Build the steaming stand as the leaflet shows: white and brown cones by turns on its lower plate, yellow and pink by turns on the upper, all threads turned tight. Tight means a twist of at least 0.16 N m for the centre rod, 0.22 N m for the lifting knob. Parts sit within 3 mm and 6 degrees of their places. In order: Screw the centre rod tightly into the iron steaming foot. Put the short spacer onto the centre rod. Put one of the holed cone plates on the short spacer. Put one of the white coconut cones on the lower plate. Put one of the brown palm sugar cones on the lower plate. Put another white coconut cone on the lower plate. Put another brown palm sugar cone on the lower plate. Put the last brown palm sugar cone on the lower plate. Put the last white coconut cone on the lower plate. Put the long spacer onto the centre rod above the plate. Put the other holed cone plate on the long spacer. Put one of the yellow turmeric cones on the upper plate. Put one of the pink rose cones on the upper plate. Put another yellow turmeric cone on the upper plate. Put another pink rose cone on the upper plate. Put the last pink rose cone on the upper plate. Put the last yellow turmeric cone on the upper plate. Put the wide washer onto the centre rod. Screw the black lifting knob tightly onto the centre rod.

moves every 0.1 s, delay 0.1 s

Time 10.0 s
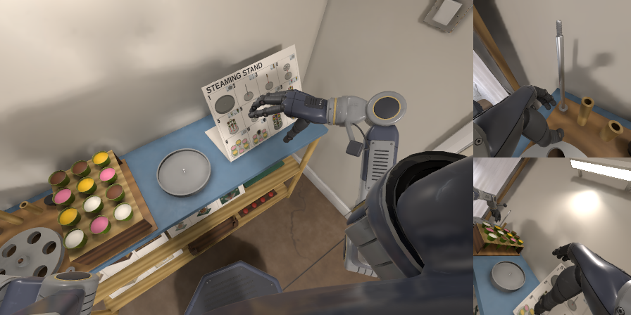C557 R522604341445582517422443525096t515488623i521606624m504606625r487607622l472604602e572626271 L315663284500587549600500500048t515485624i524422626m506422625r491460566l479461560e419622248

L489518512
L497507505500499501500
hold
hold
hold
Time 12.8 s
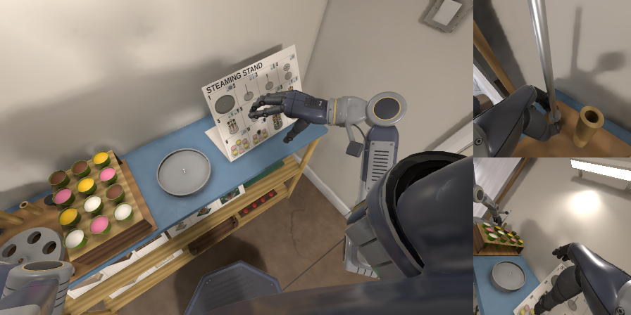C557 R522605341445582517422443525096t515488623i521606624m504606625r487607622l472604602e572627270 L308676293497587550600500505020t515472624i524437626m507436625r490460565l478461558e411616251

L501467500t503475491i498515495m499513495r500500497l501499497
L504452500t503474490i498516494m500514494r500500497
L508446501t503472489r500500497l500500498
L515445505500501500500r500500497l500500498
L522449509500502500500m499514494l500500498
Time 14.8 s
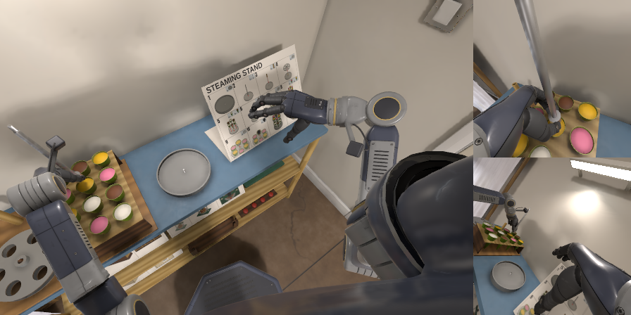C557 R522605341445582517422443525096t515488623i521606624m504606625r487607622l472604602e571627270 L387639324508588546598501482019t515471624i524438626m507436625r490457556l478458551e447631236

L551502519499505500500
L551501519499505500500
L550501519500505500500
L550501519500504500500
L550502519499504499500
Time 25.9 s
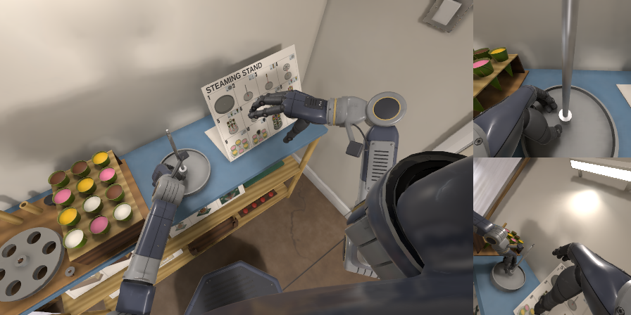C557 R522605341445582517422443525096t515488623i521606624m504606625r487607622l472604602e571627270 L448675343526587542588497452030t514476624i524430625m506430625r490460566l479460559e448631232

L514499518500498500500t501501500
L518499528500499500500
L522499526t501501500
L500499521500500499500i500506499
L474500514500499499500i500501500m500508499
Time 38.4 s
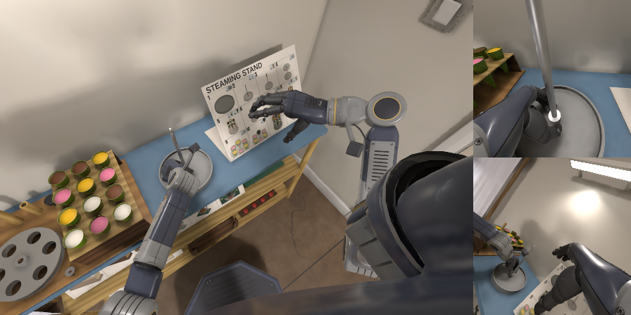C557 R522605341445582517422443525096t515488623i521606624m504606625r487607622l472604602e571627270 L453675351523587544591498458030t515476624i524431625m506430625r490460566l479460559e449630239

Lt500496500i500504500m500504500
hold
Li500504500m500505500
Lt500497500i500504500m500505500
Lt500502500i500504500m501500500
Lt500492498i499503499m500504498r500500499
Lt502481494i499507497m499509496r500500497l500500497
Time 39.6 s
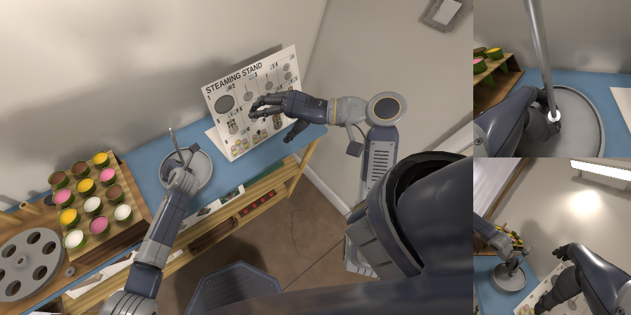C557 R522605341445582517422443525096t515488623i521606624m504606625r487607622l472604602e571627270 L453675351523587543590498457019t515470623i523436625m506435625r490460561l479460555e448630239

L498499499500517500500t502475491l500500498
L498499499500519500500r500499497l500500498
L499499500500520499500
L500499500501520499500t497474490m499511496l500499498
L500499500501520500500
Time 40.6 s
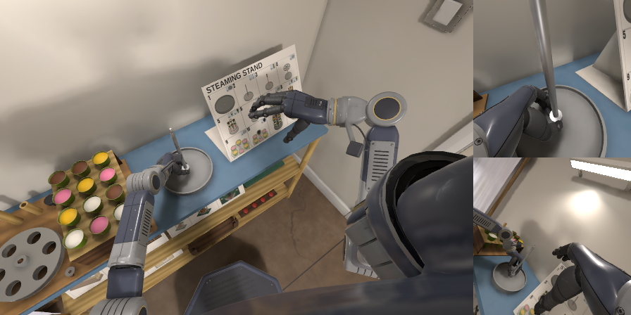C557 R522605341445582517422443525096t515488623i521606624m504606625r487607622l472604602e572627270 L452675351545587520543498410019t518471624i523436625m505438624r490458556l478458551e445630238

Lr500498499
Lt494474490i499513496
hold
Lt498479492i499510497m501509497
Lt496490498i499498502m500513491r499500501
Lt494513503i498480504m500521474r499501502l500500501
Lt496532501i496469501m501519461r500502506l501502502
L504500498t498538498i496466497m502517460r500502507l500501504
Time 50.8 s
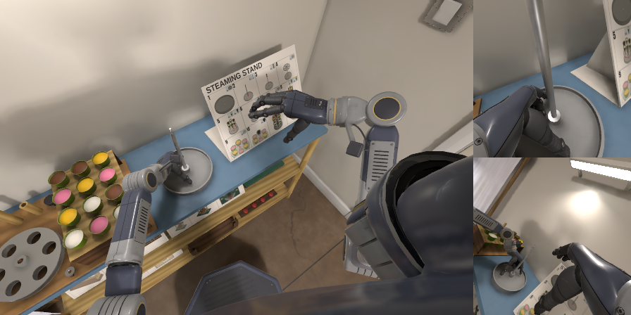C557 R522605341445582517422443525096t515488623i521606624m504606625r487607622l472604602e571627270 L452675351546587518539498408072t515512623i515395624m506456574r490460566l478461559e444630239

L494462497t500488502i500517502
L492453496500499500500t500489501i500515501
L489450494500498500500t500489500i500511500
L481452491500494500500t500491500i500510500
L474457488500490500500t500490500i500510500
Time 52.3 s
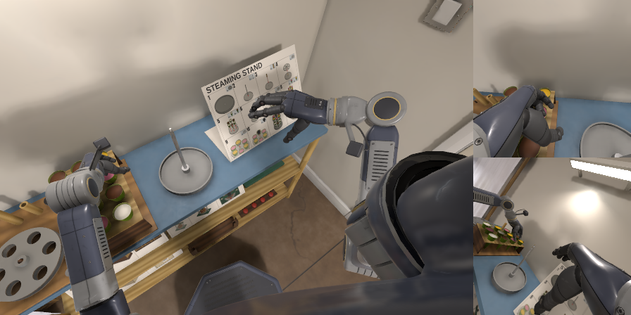C557 R522605341445582517422443525096t515488623i521606624m504606625r487607622l472604602e571627270 L410640333524585547588502452027t515483624i515424625m506457574r490460566l479461559e446631229

L466502484502482500500
L466502484501482500500
L466502483501481500500
L466502483502481500500
L466502484502482500500
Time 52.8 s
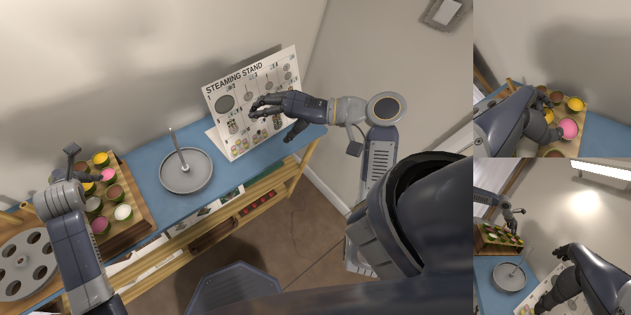C557 R522605341445582517422443525096t515488623i521606624m504606625r487607622l472604602e571627270 L390642324506583555599502485028t515483625i515423626m506457574r490460566l479461559e447631227

L466502485501482500500
L466501484501482500500
L466501484502482501500
L466502484502481500500
L466502485502482500500
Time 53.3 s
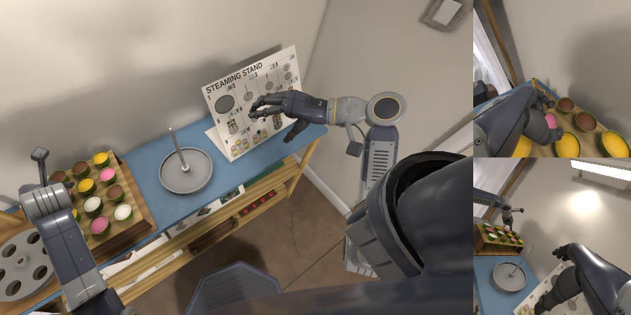C557 R522605341445582517422443525096t515488623i521606624m504606625r487607622l472604602e571627270 L371643316487581557598502519028t515483625i515423626m506457574r490460566l479461559e446631231

L466501485501482500500
L466502485501482500500
L465503486502482500500
L465507486502481500500
L465517488501482500500
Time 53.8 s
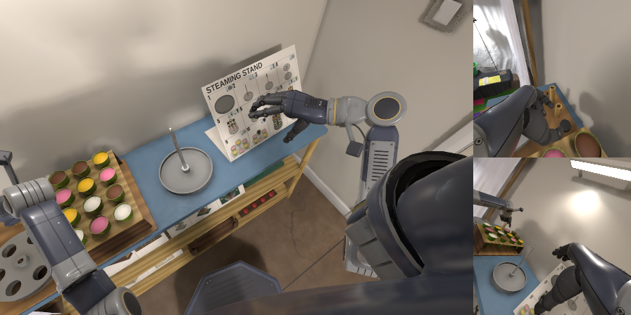C557 R522605341445582517422443525096t515488623i521606624m504606625r487607622l472604602e571627270 L351644308469580552586500552028t515483625i515423626m506457574r490460566l479461559e441630239

L467527492501484500500
L475534497501490501500
L485535502501495501500
L493523502500498500500
L498508500
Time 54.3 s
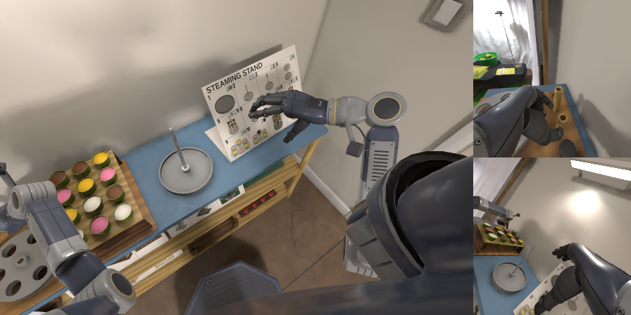C557 R522605341445582517422443525096t515488623i521606624m504606625r487607622l472604602e572627270 L337660306458579545573500568028t515483625i515423626m506457574r490460566l479461559e436627247

hold
L501500499
hold
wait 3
L501500500
hold
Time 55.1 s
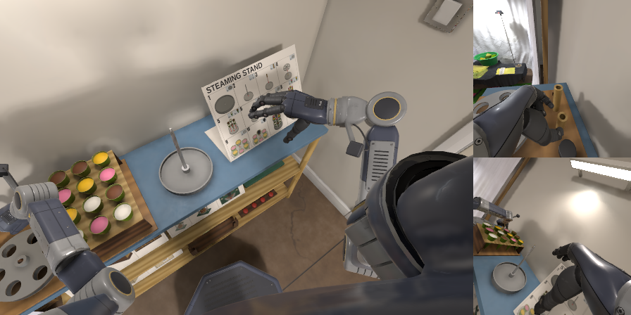C557 R522605341445582517422443525096t515488623i521606624m504606625r487607622l472604602e571627270 L337661306458579545573500568028t515483625i515423626m506457574r490460566l479461559e435627248

hold
L501499499
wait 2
L496506503t500494500i500506500
L493512507
L493512508t500495500i500506500
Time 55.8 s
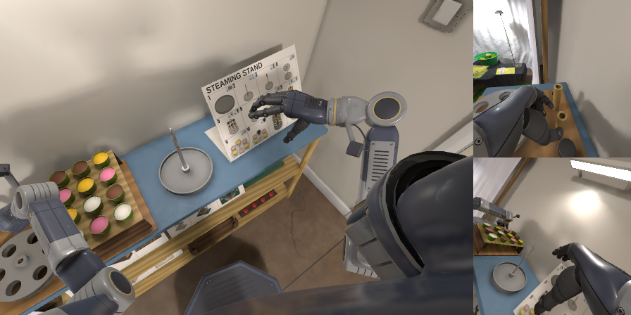C557 R522605341445582517422443525096t515488623i521606624m504606625r487607622l472604602e571627270 L336662307458579545573500568025t515481625i515425626m506457574r490460566l479461559e435627248

L494510506t500495500i500506500
L496506503t500495500i500506500
L499502500t500495500i500507500
Lt500495500i500507500
Lt499495500i500507500
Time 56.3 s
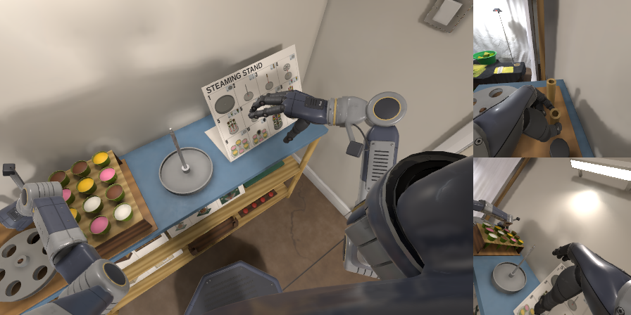C557 R522605341445582517422443525096t515488623i521606624m504606625r487607622l472604602e572627270 L334667310458579545573500568012t515473625i516435626m506457574r490460566l479461559e432625251

Lt500497499i501505499
Lt501491497i502510496m500500498r500500498l500500499
Lt501486495i502514494m500500497r500500497l500500497
Lt502484495i502514495m500500497r500500497
Lm500500497r500500497l501500497
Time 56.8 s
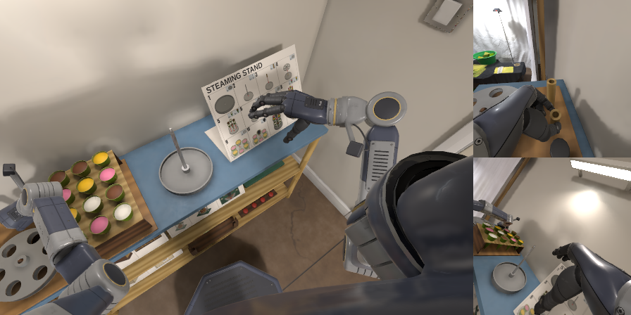C557 R522605341445582517422443525096t515488623i521606624m504606625r487607622l472604602e571627270 L334667310458579545573500568009t515472624i516438625m506456573r490460565l479461558e432625251

L500497499m500500497r500500497
L500484499i502515495m500500497r500500497l501499498
L501469500t502486496m500500497r500500497l500500498
L506457501500501500500
L512451502500504500500m500500497r500499497l500500498
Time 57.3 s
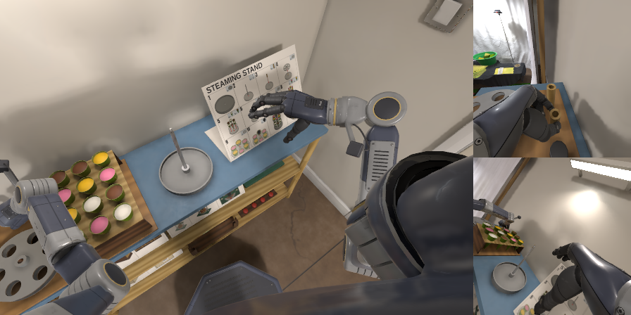C557 R522605341445582517422443525096t515488623i521606624m504606625r487607622l472604602e572627270 L334660310458579545573500568008t515471624i516438625m506456568r490460560l479460554e433625252

L520452505500507500500
L527457508500509500500m500500497
L535464511500512500500m500499498r500499499l500499499
L541471513500514500500
L545477514500516500500
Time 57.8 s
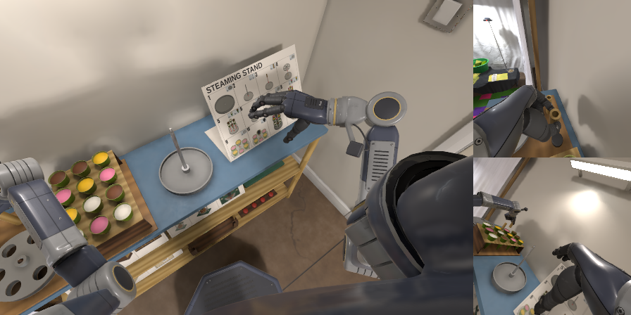C557 R522605341445582517422443525096t515488623i521606624m504606625r487607622l472604602e571627270 L346637314465579550582500557009t515471624i516438625m507456564r490459557l479460552e437626250

L546481515500517500500m500500499r499499499l500499499
L547483515501516500500
L547483515501516500500
L546483515500517500500
L546483515500517499500
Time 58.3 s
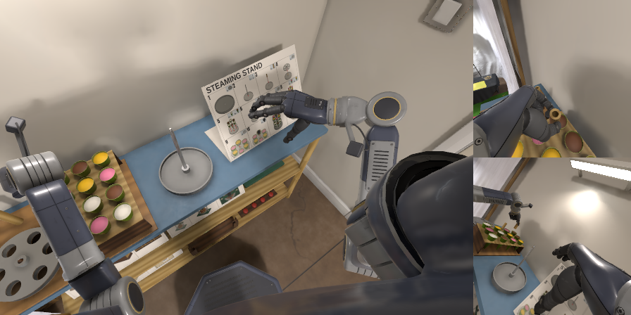C557 R522605341445582517422443525096t515488623i521606624m504606625r487607622l472604602e571627270 L372626323481578559595500530009t515471624i516438625m507455563r490458556l478459551e442629244

L547483515500516499500
L547483515500516500500
L546482515500517500500
L546482515500517500500
L546482516500516500500
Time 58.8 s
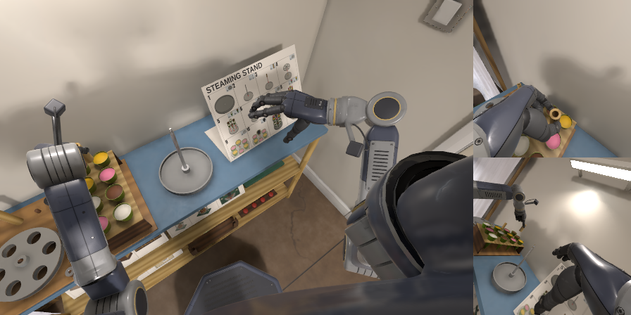C557 R522605341445582517422443525096t515488623i521606624m504606625r487607622l472604602e571627270 L398617332500579562600500499009t515471624i516438625m507455563r490458556l478459551e444629244

L546482516500516499500
L546483515500516499500
L546482515500517500500
L546482515501517500500
L547483515500516499500
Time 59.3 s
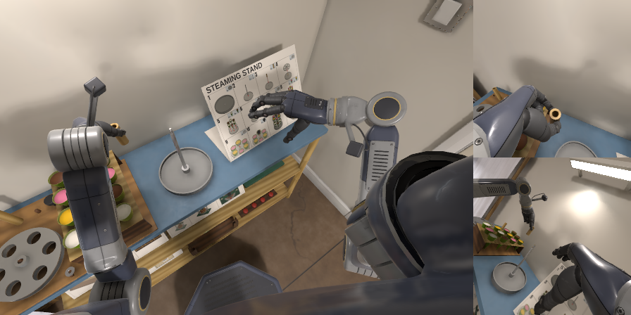C557 R522605341445582517422443525096t515488623i521606624m504606625r487607622l472604602e571627270 L425607341519579558595500469009t515471624i516438625m507455563r490458556l478459551e445627251

L547483516500516500500
L544484515500516500500
L535496511500513499500
L524508507500509499500
L512509503501504500500
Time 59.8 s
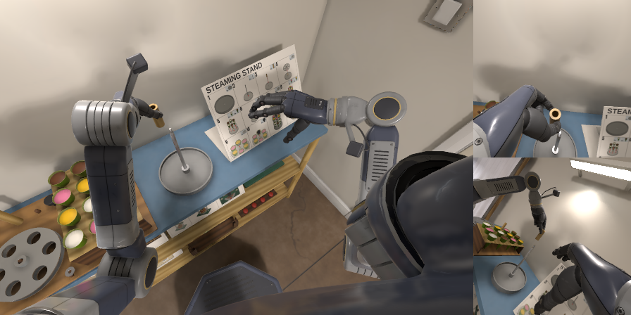C557 R522605341445582517422443525096t515488623i521606624m504606625r487607622l472604602e571627270 L449600349535579550582500443009t515471624i516438625m507455563r490458556l478459551e447622261

L503503500501501500500
hold
L499500499t503486496r500499500
hold
hold
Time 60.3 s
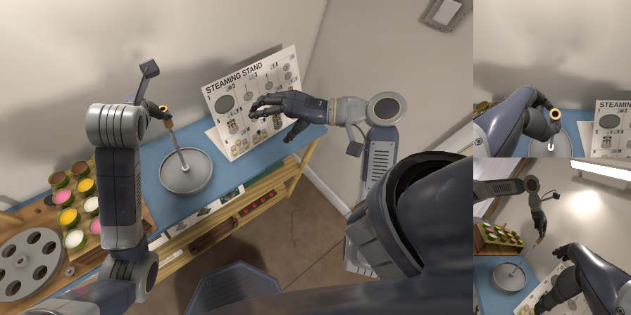C557 R522605341445582517422443525096t515488623i521606624m504606625r487607622l472604602e571627270 L452603351537579549580500440009t516471624i516438625m507455563r490458556l478459551e448623259

hold
hold
L499499498
L498499497
hold
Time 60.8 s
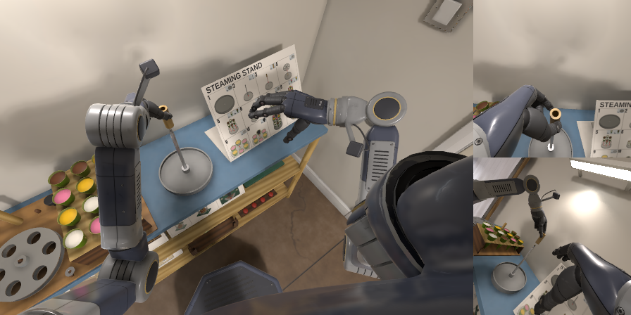C557 R522605341445582517422443525096t515488623i521606624m504606625r487607622l472604602e571627270 L452603350537579549580500440009t516471624i516438625m507455563r490457556l478459551e447623259

hold
L500500499
hold
L500502499
L500507499
L499510499499501501500
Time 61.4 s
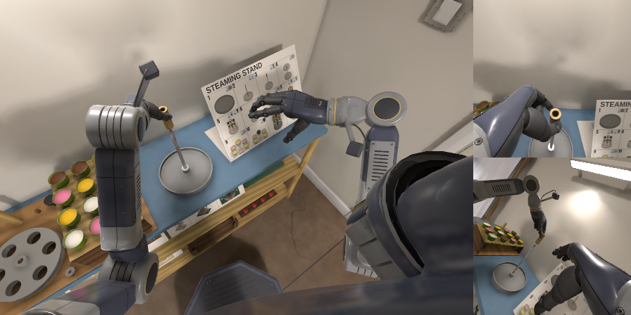C557 R522605341445582517422443525096t515488623i521606624m504606625r487607622l472604602e571627270 L452604350537579549580500440009t516471624i516438625m507455563r490457556l478459551e447624259

L499510499
L499508498500500500500
L500504498
hold
hold
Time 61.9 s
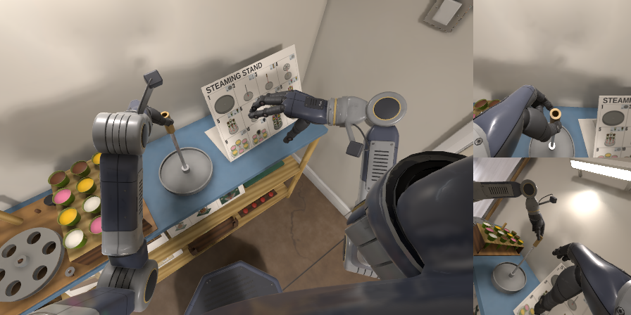C557 R522605341445582517422443525096t515488623i521606624m504606625r487607622l472604602e571627270 L452608350537579549580500440009t516471624i516438625m507455563r490457556l478459551e447625255

Lt500486496
L499507499
L499522499
L499535499
L499542498
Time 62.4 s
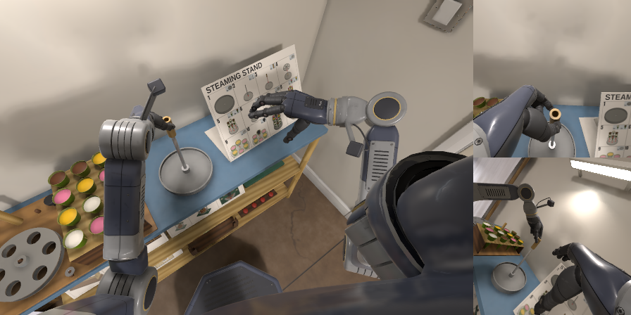C557 R522605341445582517422443525096t515488623i521606624m504606625r487607622l472604602e571627270 L452614350537579548580500440009t515471624i516438625m507455563r490457556l478459551e447626252

L500545498
L500545499
L500545499
L499546498
L499545498
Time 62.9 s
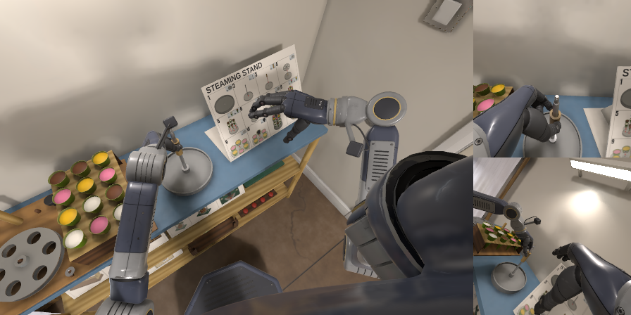C557 R522605341445582517422443525096t515488623i521606624m504606625r487607622l472604602e571627270 L452639350537579548580500440009t515471624i516438625m507455563r490457556l478459551e447630238

L500544498
L500538498
L500528499
L500516499
L500506499
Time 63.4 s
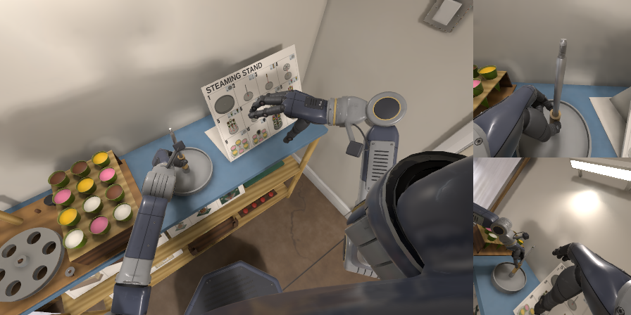C557 R522605341445582517422443525096t515488623i521606624m504606625r487607622l472604602e571627270 L452659350537579548580500440009t515471624i516438625m507455563r490457556l478459551e447631231

hold
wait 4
Lt502486496
hold
hold
Lt501493498i501508498
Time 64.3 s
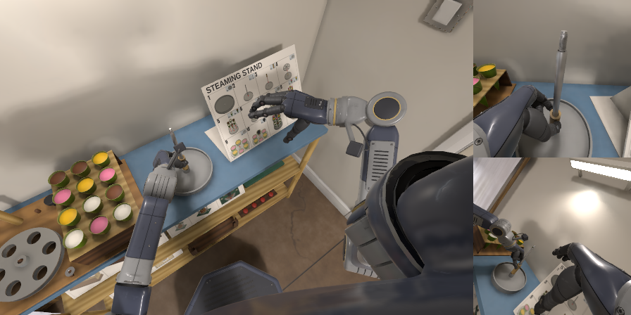C557 R522605341445582517422443525096t515488623i521606624m504606625r487607622l472604602e571627270 L452660350537579549580500440009t515471624i516438625m507455563r490457556l478459551e447631231

L500500499t499500500i500501500
Lt500501500i500499500
L499497498t500502500i500497500
L496483494t500503500i500497500
L491467489t500508500i500491500m500500502r500501502l500501501
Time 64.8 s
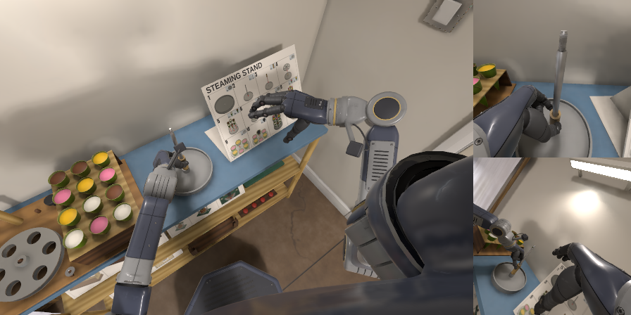C557 R522605341445582517422443525096t515488623i521606624m504606625r487607622l472604602e571627270 L452660350537579549580500440012t515473624i516435626m507455563r490457556l478459551e447631231

L483460483t500512500i500487499m500501506r500502504l501502505
L475463477t500509500m500500507r500501503l501502505
L468474471499499500500m500500506r500501506l500501502
L462485468499499501500m500500506l500500504
L459495467499499501500r500501505
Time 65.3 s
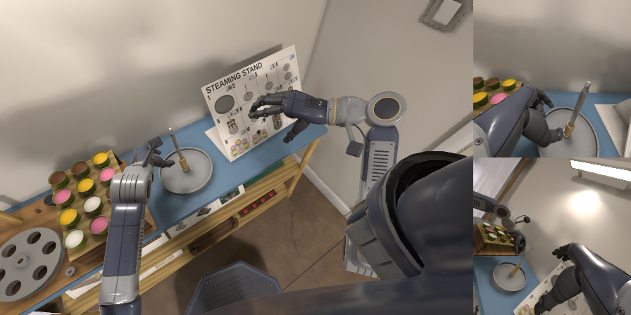C557 R522605341445582517422443525096t515488623i521606624m504606625r487607622l472604602e571627270 L442642340536580549580500440030t515484624i516422625m507456570r490459561l478461555e447631226

L458500468499499501500r500500502l501500503
L458501468r500500501
L458501467499499501500r500500501
L458502467l500500501
L458502467498499500500
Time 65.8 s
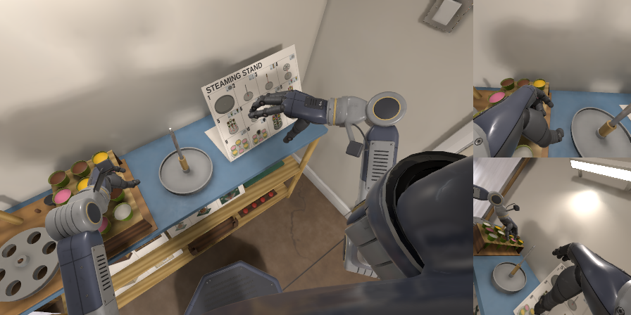C557 R522605341445582517422443525096t515488623i521606624m504606625r487607622l472604602e571627271 L419641323534581548581500442031t515485624i515422625m507456574r490460566l479461559e451631215

L458502467498499501500
L457502467
L458502467499499501500
L458502467
L458502467499499501500
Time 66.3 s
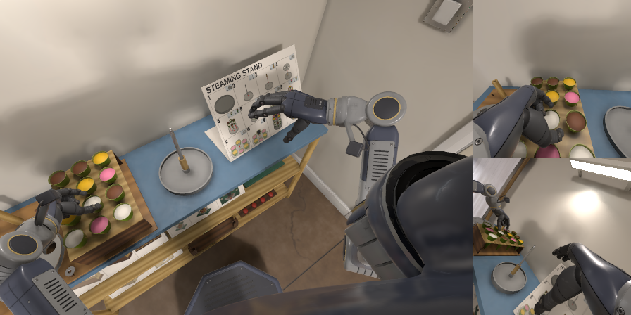C557 R522605341445582517422443525096t515488623i521606624m504606625r487607622l472604602e571627271 L396643305532583547582500443031t515485624i515422625m507456574r490460566l478461560e454631217

L458502467498499501500
L458502468
L458501468499499501500
L458501467499498501500
L458502467
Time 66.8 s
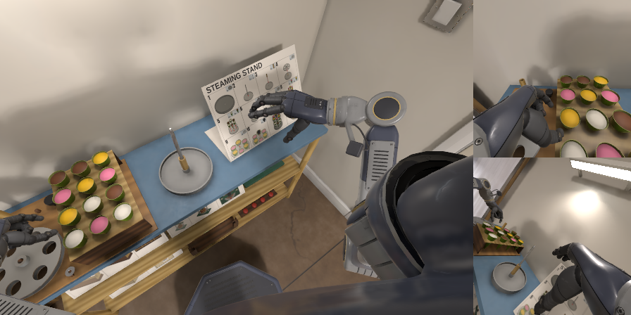C557 R522605341445582517422443525096t515488623i521606624m504606625r487607622l472604602e571627271 L373644287530584546583500445031t515485624i515422625m507456574r490460566l478461560e447631231

L459503467498499501500
L459506468
L463516472498499501500
L470527478
L483536489499499501500
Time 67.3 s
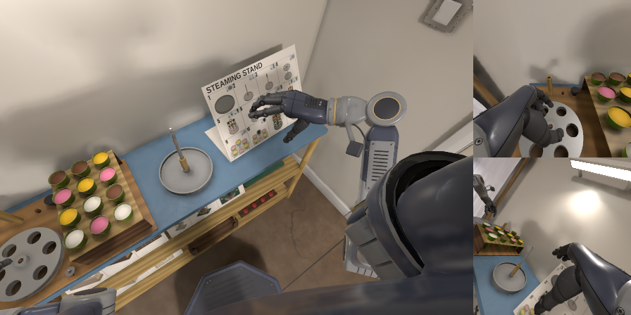C557 R522605341445582517422443525096t515488623i521606624m504606625r487607622l472604602e572627271 L351648270529585544584500446031t515485624i516422625m507456574r490460566l478461560e429627241

L494537498
L501525501
L502510501
hold
hold
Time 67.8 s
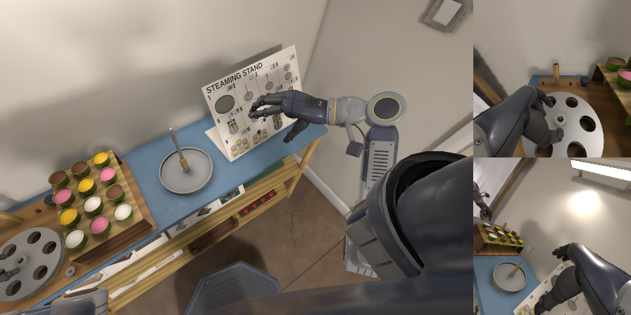C557 R522605341445582517422443525096t515488623i521606624m504606625r487607622l472604602e572627271 L346663268528586544585500447031t515485624i515422625m507456574r490460566l478461560e428627241

L500499499
hold
L501500500t500496500i499503500
L502506502t500495500i499504500
L504513504i500504500
L505514505t500496500i500504500
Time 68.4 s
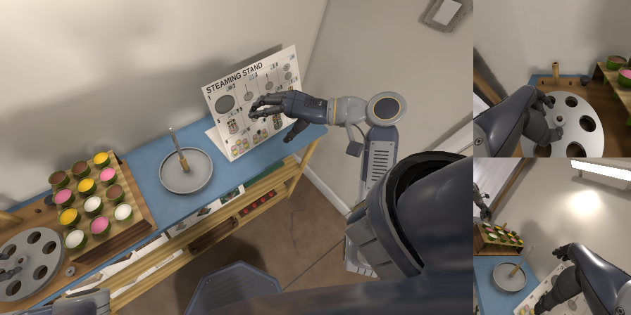C557 R522605341445582517422443525096t515488623i521606624m504606625r487607622l472604602e572627271 L346665269527586544585500447026t515481624i515425625m507456574r490460566l478461560e428627241

L505511504t500497500i500504500
L503506503t500497500
Lt500496500i500503500
L501502500i500503500
Lt499496500i500503500
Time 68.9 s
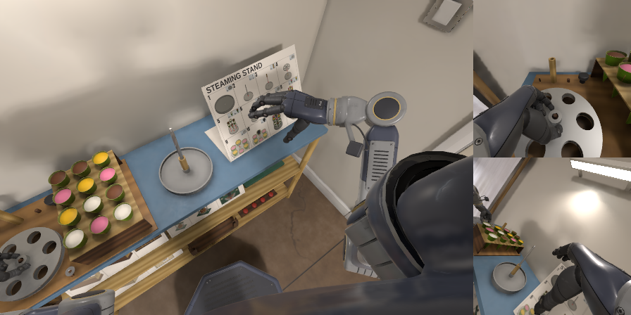C557 R522605341445582517422443525096t515488623i521606624m504606625r487607622l472604602e571627271 L347668271527586544585500447019t516477624i515429625m507456574r490460566l478461560e430628240

Lt499495500i500503500
Li500503501
Lt499494500i500504501
Lt499494500i500505500
Lt499497499i500503499
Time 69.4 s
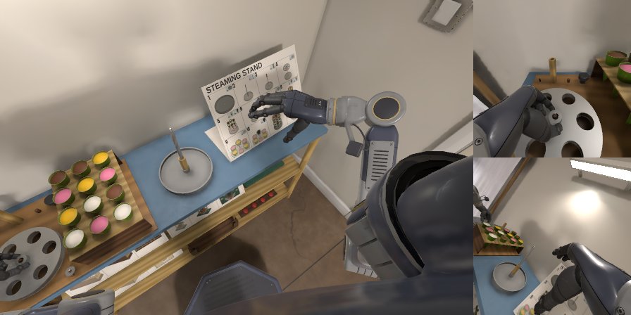C557 R522605341445582517422443525096t515488623i521606624m504606625r487607622l472604602e571627271 L347668271527586544585500447016t516475625i515432626m507456574r490460566l478461560e430628240

L501500500t500492498i501508498m500500499r500500499l500500499
L501488500t500486496i502513496m500500497r500500497l501500497
L502471500i502513496
L504457502500501501500t501492498i501508498m500500497r500500497l501499497
L508450505500502500500m500500497r500500497
